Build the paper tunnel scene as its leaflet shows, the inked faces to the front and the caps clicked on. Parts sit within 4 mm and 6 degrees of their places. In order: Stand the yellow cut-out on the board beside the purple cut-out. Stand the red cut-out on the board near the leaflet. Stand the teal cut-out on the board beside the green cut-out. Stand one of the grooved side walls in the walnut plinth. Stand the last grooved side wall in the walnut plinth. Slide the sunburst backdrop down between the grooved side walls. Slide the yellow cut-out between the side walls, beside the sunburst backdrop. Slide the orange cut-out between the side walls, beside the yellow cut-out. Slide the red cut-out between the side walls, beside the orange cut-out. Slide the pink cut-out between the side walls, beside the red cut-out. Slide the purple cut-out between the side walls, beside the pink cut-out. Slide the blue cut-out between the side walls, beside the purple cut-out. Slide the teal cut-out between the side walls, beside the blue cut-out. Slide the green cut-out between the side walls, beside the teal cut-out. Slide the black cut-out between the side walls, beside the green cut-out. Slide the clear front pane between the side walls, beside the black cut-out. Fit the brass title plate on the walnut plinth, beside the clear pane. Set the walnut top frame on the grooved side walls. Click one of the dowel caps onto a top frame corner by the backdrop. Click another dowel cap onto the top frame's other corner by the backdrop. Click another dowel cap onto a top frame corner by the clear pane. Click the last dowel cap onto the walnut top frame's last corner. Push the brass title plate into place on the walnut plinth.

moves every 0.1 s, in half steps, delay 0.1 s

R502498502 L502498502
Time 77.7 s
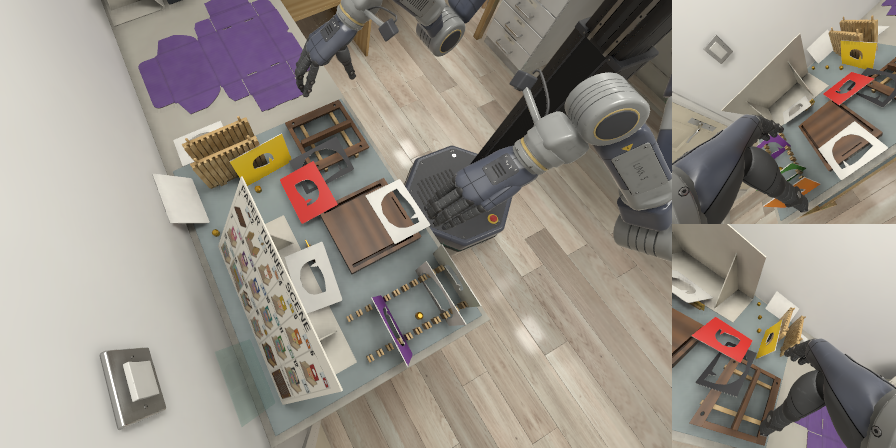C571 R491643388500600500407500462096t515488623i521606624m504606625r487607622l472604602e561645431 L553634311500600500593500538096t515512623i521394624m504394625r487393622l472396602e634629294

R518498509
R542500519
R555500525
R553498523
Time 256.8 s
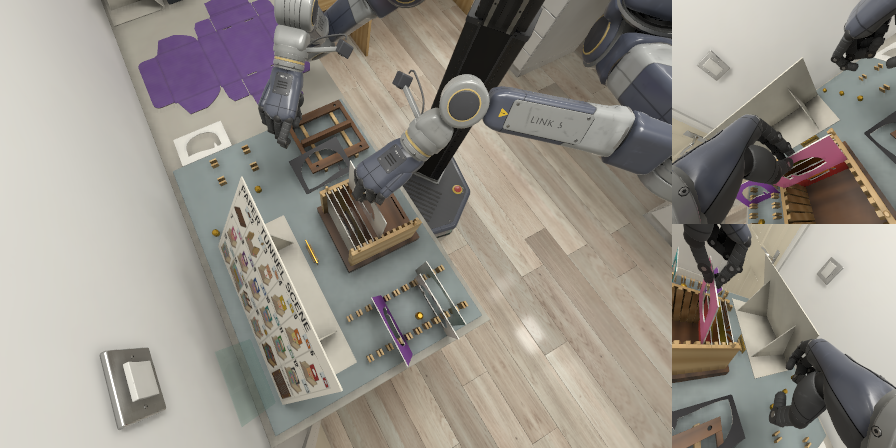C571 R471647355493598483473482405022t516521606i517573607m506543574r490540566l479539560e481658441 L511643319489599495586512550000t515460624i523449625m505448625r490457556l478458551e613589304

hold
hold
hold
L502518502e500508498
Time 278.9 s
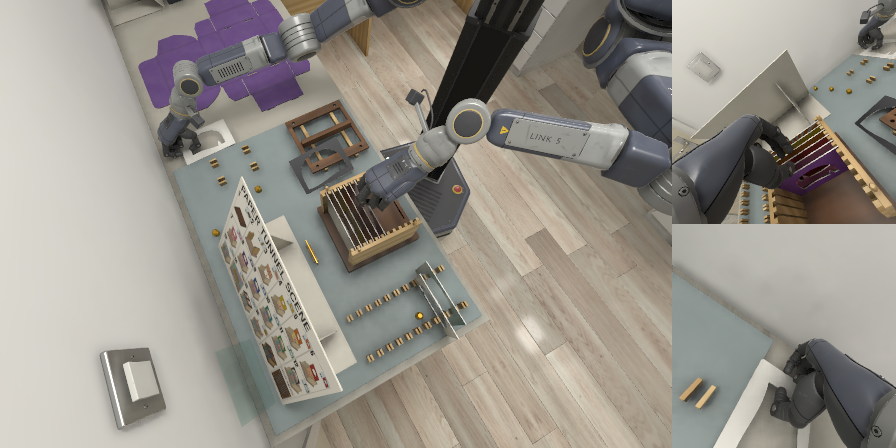C571 R382703380503600492412499452011t518527607i518564608m506544570r490540562l479539556e473650431 L515653321485599493589517542011t515466624i524440625m506440625r490460566l479461559e618595302

Rm500500497r500500497l500500498
R502494502
R502480502m500500497r500501498l500501498
R502462500
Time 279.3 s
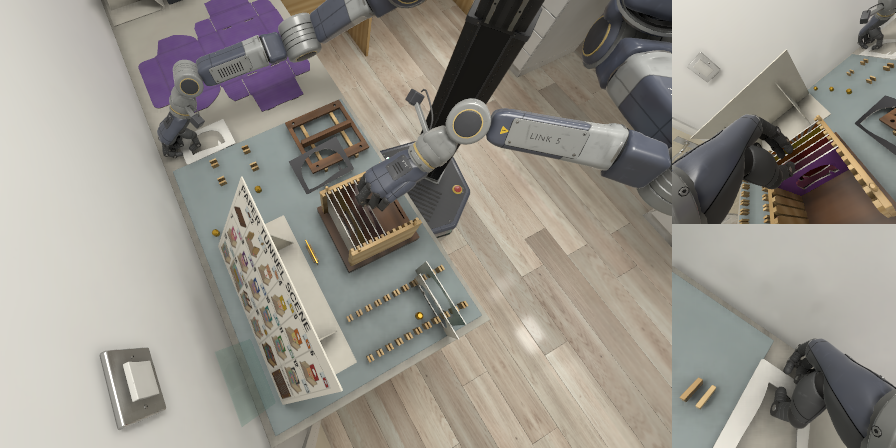C571 R382703380504600492412499452011t518527607i518564608m506544567r490540559l479539554e473650431 L515653321485599493589517542011t515466624i524440625m506440625r490460566l479461559e618595302

R504452499
R504452501m500501499r499501499l500501499
R503468504
hold
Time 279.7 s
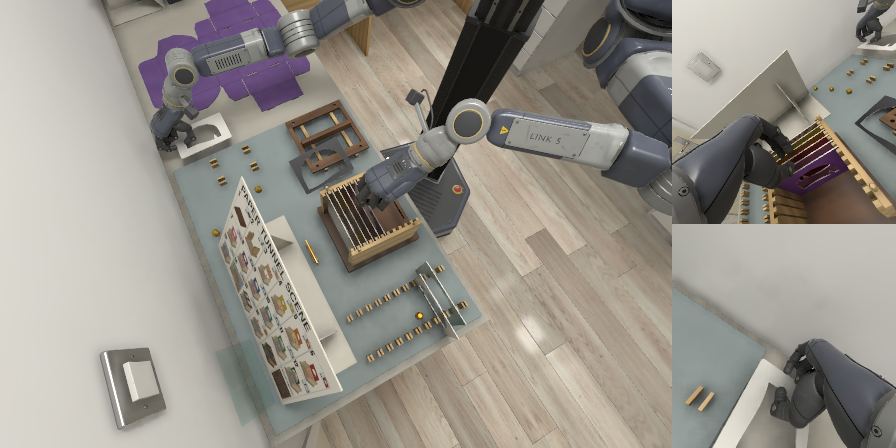C571 R382695380503600492412499452011t518527607i518564608m506544565r490542558l479541552e472649433 L515653321485599493589517542011t515466624i524440625m506440625r490460566l479461559e618595302

hold
hold
R523486492503508491500 L497490515490504502500t500504500i500497500m500497500
R548472483505516481500e494492501 L491478528480510504500
R569460476507524470500 L485468543470516505500i500497500
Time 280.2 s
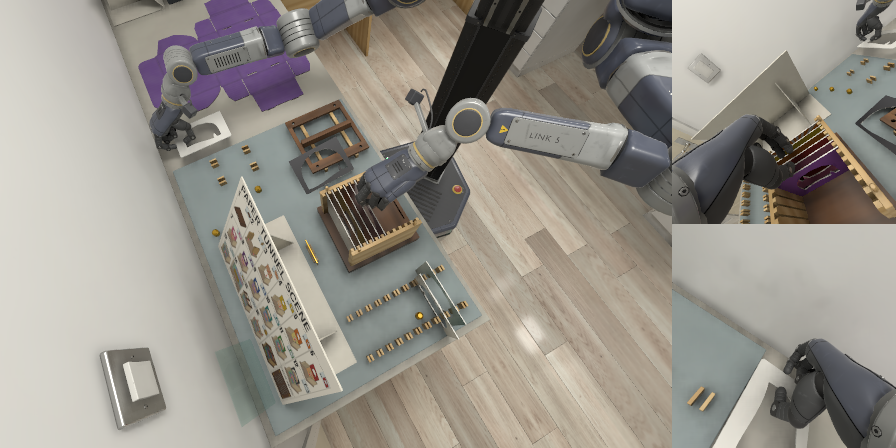C571 R384693380506600493411502454012t518527607i518564608m506545564r490542558l478541552e472648433 L514653322484598490590519540013t515467624i524440625m506439625r490460566l479461559e617594303

R582452471508530464500 L481462552463518507500
R591448463509532460500 L476456561457520508500e437466523
R593448465509534458500 L475456563454522506500e436460528
R595446465508534456500 L475454563452522506500e437462532
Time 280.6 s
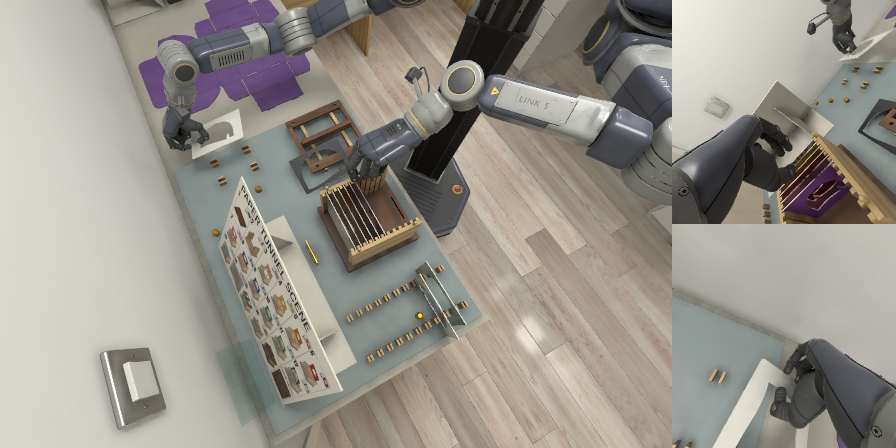C571 R401683373529596494407526474012t518527607i518564608m506545564r490542558l478541552e470646431 L510644332477592467593531522018t515470624i524437625m506437625r490460566l479461559e607589306

R596448467510534455500 L477454563453522508500e439468535
R597446464510534455500 L477454563453524508500e443478535
R598448466510534455500 L476456561454524506500e446496530
R594450467509532458500e492482467 L476458559456522506500e450504527
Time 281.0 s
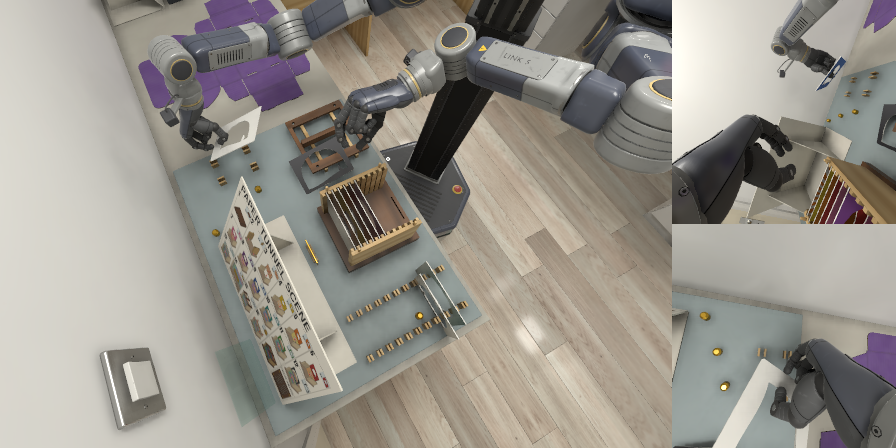C571 R422672365555583489417555500012t518527607i518564608m506545564r490542558l478541552e468642424 L503634345464574443592539493018t515470624i524437625m506437625r490460566l479461559e593581313

R590452468507530460500e481462497 L478460557457520508500e454510526
R592452469509530460500e470436524 L478460557457520508500e460502527
R596450471508534456500e470430528 L477462555457522508500e466496526
R598448470508536456500e481444520 L473472533463518507500e478508514
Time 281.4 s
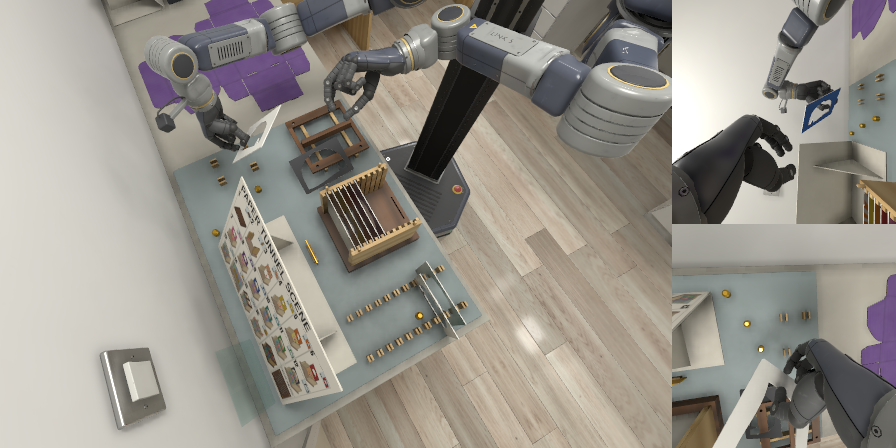C571 R442661358573565478438576521012t518527607i518564608m506545564r490542558l478541552e464635423 L497624357451550429587536466018t515470624i524437625m506437625r490460566l479461559e583582320

R598448470508534456500e490464510 L469486508472514505500e490514502
R594452469509532458500e493476507 L472500489486508502500
R588456470507530460500e494476511 L480506477
R571464479507524468500e495476515 L491506483
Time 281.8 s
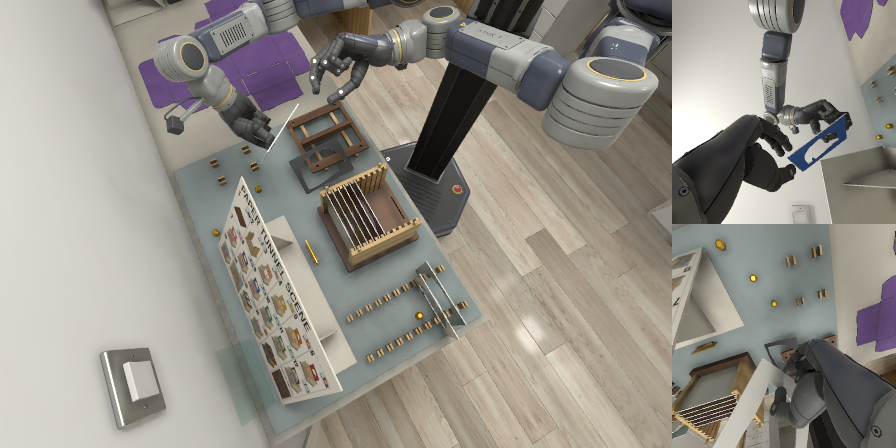C571 R463650350582543462472588538012t518527607i518564608m506545564r490542558l478541552e461626427 L490620360442533426581530450018t515470624i524437625m506437625r490460566l479461559e580583322

R550472487504518477500e496482513 L499502496500500500500
R529482493501510486500e499492506
R512492498e500498500 L502498502
Re500500498
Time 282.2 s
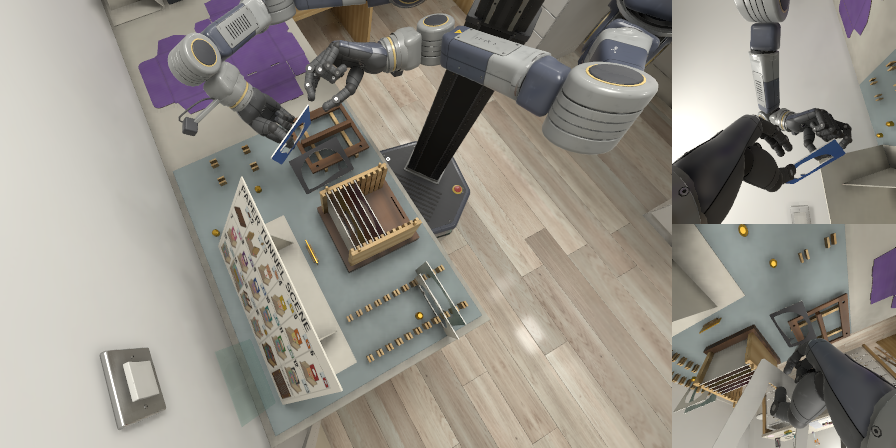C571 R474644346582530452493589544012t518527607i518564608m506545564r490542558l478541552e460622430 L488621358442533426581530450018t515470624i524437625m506437625r490460566l479461559e580584321

hold
L502498500
L496504489500502500500
L486510476
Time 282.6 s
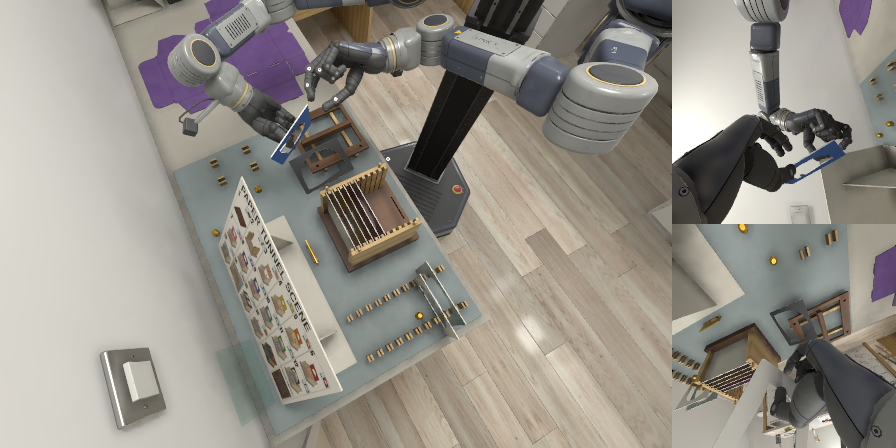C571 R474644346582529452494590544012t518527607i518564608m506545564r490542558l478541552e460622430 L488621358442533426581530450018t515470624i524437625m506437625r490460566l479461559e581584321

L482512469500502500500
L483512471
L489508484
hold
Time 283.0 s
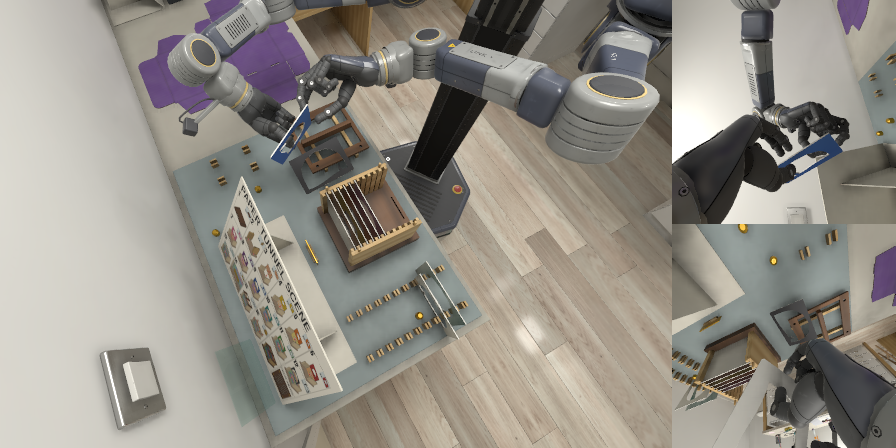C571 R474644346582529452494590544012t518527607i518564608m506545564r490542558l478541552e460622430 L484624352441533426581530449018t515470624i524437625m506437625r490460566l479461559e582587319

hold
hold
hold
L504498499t500496500i500505500m500504500
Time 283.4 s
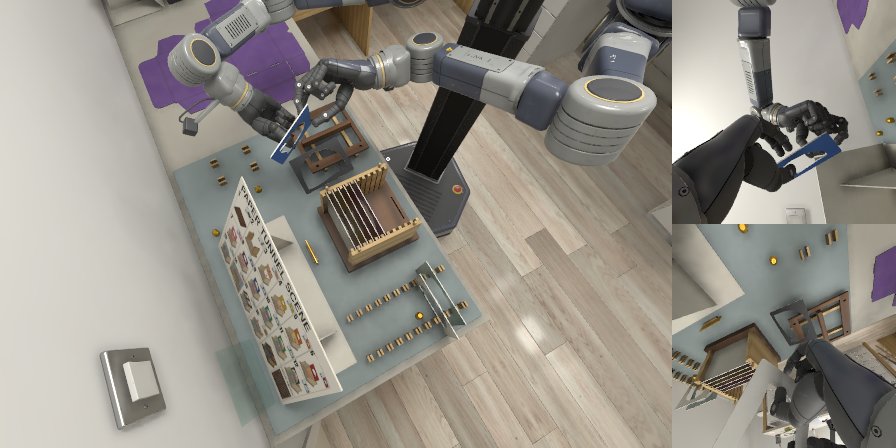C571 R474644346582529452494590544012t518527607i518564608m506545564r490542558l478541552e460622430 L483624351441533426580530449018t515470624i524437625m506437625r490460566l479461559e582587318

hold
Li500505500m500504500
Lt500497500i500505500m500504500
L502498502t500497500i500505500m500504500
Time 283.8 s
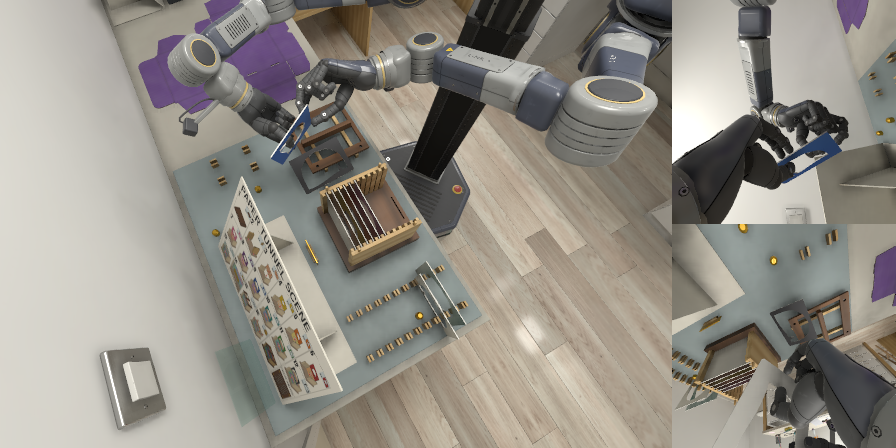C571 R474644346582529452494590544012t518527607i518564608m506545564r490542558l478541552e460622430 L483624351441533426580530449010t515466624i524441626m506441625r490460566l479461559e583587318

Lt500497500i500506499m500504500
Lt500497500i500505499m500504500
Lt500497500i500503500m500504500
Lt500496500i500499500m500504500
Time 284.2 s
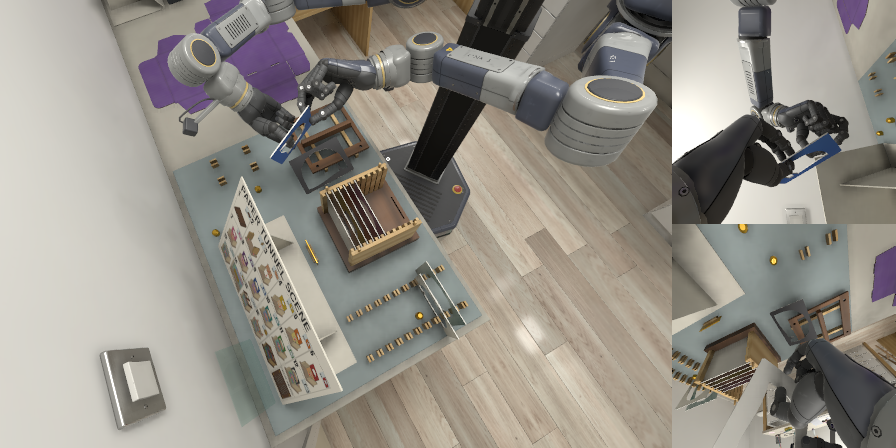C571 R474644346582529452494590544012t518527607i518564608m506545564r490542558l478541552e460622430 L483624351441533426580530449001t515463624i524448625m506446625r490460566l479461559e582587318

Lt501494498i499503499m500502499r500500499
Lt502485494i498508496m499506496r500500497l500499498
Lt503477489i497513494m499510493l501500497
Lr500500497l501499497
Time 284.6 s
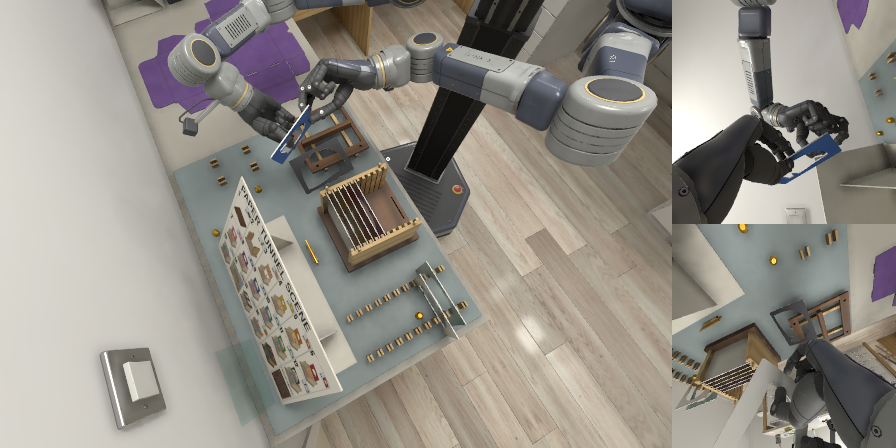C571 R474644346582529452494590544012t518527607i518564608m506545564r490542558l478541552e460622430 L483624351441533426580530449000t515461624i524448625m506448625r490460564l478461558e582587318

Li496512495m500510494r500500497l501499498
Lm499510495r500500497l500500498
Lt502478491r500500497l500500498
hold
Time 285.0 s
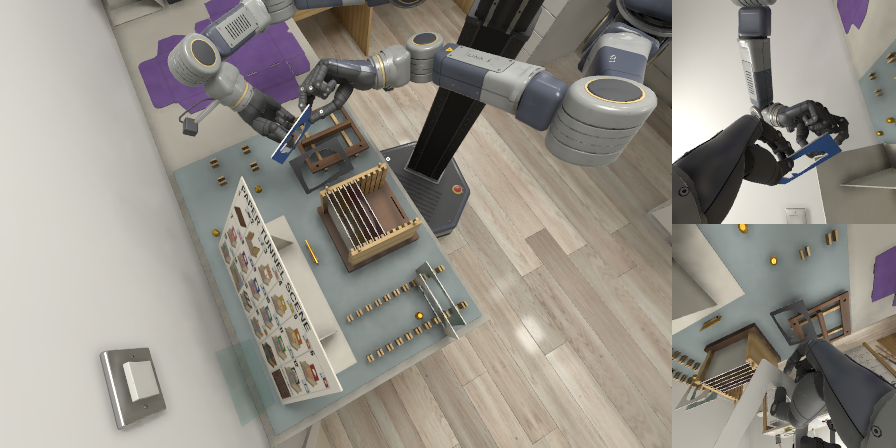C571 R474644346582529452494590544012t518527607i518564608m506545564r490542558l478541552e460622430 L483624351441533426580530449000t516460623i524449625m506448624r490460561l479460555e582587318

Rt500502499i500497499 Lr500499497l500499498
Rt500501500i500499500e498490500
R496496503t500499500i500501500e496480503
R480490514t500497500i500503500e495470509 Lr500499498l500499498
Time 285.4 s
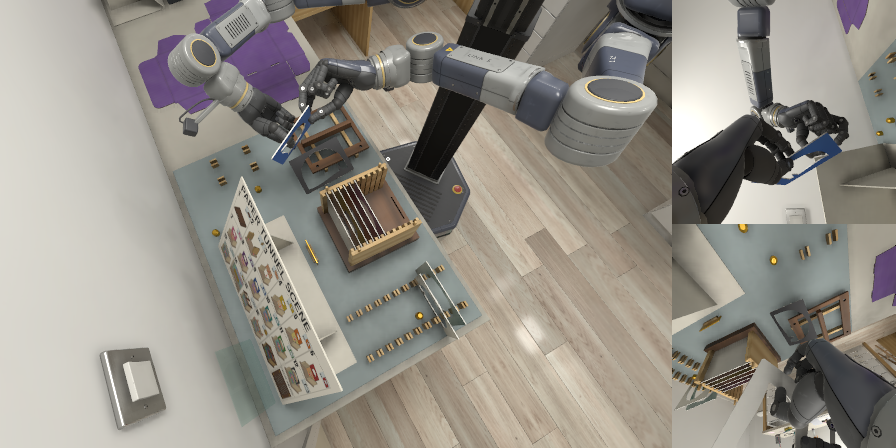C571 R474644346582529452494590544012t518527608i518564608m506545564r490542558l478541552e460621430 L483624351441533427580530449000t515460624i523449625m505449624r490459558l478459553e583587318

R467486522t500495501i500505500e494460511
R462484525t499494500i499507500m500500502r500500501l500499501e497458515
R469486520t499496499i499506500m500499505r500500503l501498503e497466507 Li497513494r499498499
R486492511i499504499m500499507r500500504l501498503e498480500
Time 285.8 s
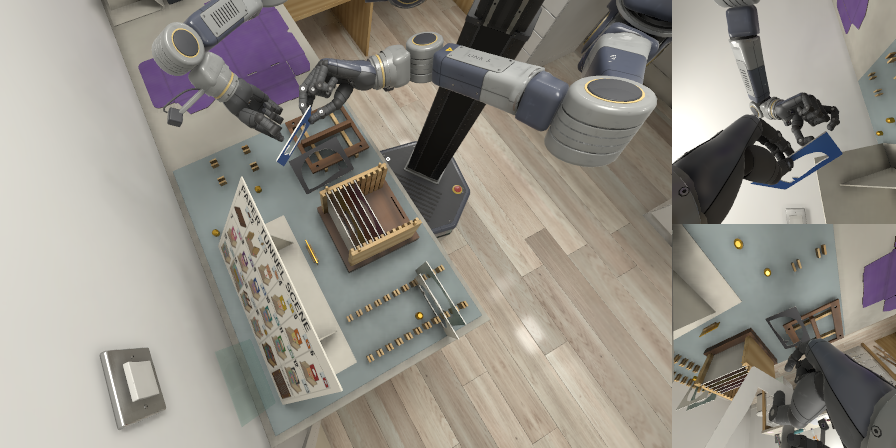C571 R467641350582529451494590544021t517521608i517571608m506545565r490542558l478541553e459614433 L483624351441533426580530449000t515460624i523448625m505449624r490458556l478458551e582587318

Rt500500499m500500506r500500504l500499505 L508500497504498499500e502496500
Rm500500504r500500503 L518498487516492497500e511492494
Rm500500503 L530500476529484493500
R504498501r500500502l501500502 L543502466543476490500
